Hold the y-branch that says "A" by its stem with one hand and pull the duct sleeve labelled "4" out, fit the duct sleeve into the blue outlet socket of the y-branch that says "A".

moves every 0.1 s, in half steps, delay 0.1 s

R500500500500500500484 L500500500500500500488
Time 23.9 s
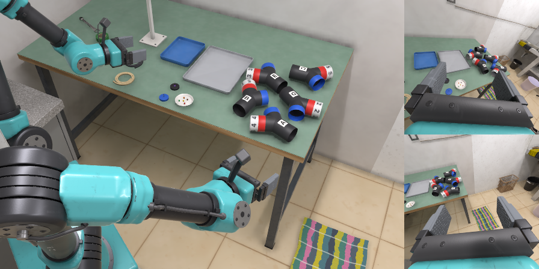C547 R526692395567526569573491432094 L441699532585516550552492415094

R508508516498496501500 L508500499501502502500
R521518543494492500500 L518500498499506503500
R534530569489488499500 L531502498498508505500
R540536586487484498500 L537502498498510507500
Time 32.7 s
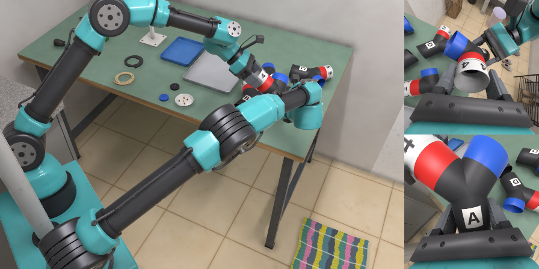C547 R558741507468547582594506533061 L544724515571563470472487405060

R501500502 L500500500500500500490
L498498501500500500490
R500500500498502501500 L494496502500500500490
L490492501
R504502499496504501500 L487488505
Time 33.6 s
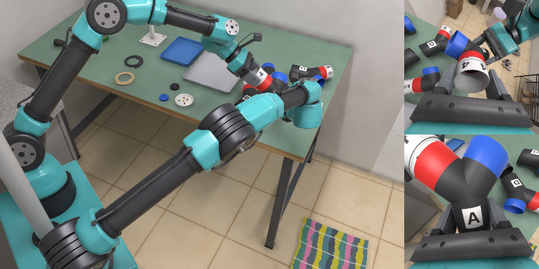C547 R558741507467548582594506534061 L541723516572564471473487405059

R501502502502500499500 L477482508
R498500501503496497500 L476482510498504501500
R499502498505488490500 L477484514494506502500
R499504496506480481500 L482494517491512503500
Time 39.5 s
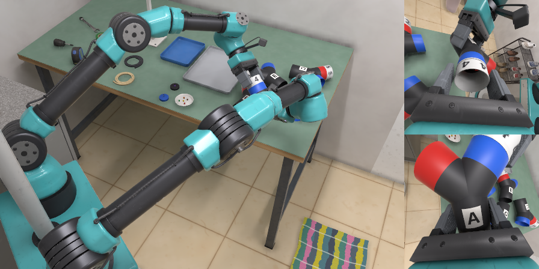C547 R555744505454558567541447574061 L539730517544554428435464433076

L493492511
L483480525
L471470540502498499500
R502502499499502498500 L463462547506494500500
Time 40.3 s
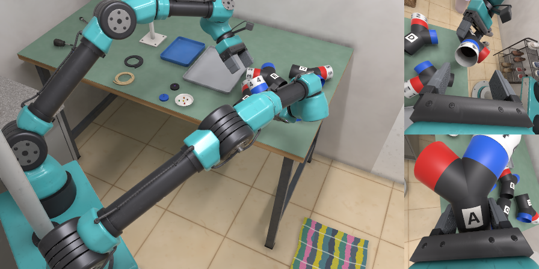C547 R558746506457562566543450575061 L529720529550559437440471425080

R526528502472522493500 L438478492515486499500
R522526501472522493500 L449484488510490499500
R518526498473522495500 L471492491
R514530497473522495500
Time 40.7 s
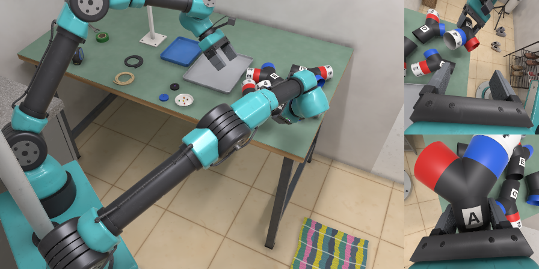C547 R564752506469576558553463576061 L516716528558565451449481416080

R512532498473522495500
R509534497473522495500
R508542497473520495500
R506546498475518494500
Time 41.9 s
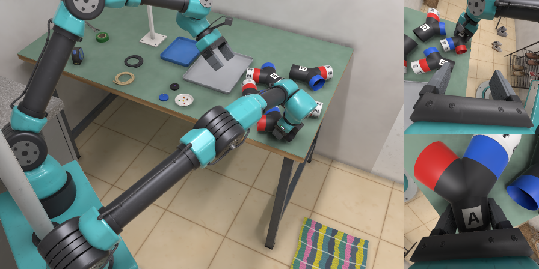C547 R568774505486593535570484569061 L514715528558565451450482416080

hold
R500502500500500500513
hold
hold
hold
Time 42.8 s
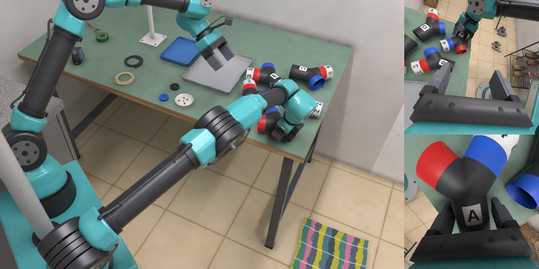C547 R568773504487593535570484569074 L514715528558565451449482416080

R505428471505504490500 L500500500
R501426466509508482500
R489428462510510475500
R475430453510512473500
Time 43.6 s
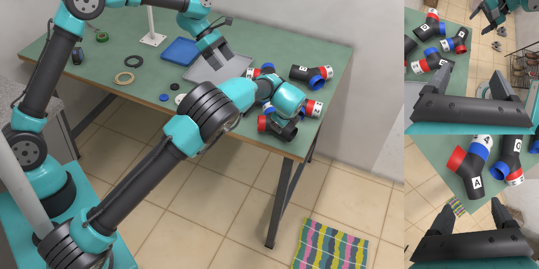C547 R563746489513589544570460559074 L514715528558565451449482416080

hold
hold
hold
R500500500
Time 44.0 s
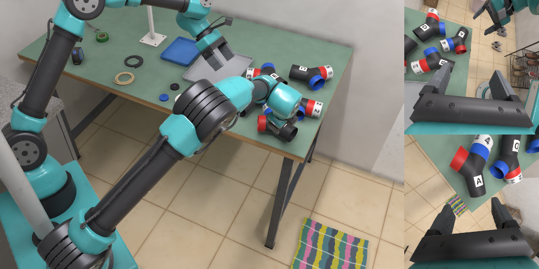C547 R562745487514588545570459558074 L514715528558565451449482416080

hold
hold
hold
hold
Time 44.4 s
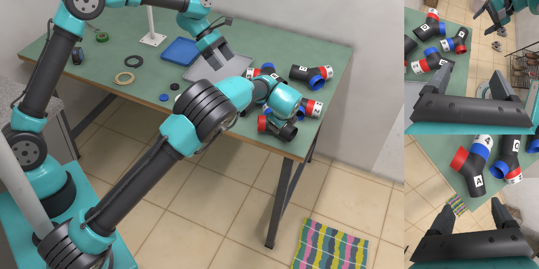C547 R562745487514588545570459558074 L514715528558565451449482416080

hold
hold
hold
hold
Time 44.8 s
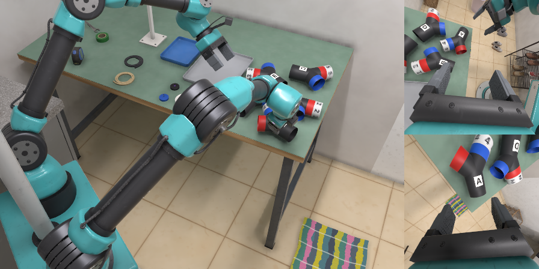C547 R562745487514588545570459558074 L514715528558565451449482416080

done
